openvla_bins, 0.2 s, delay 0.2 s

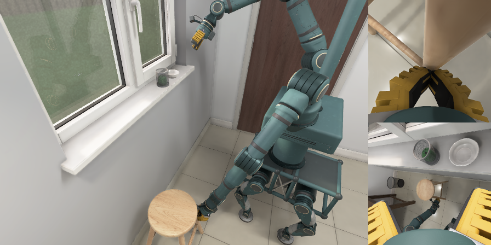R 48 -378 991, -56 81 18, 8 -16 98, 87. L 90 542 1154, -44 75 49, -18 -61 77, 0. Camera 1336, 0 -82 -58

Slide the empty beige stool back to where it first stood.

128 128 128 128 128 128 255 128 128 128 128 128 128 0
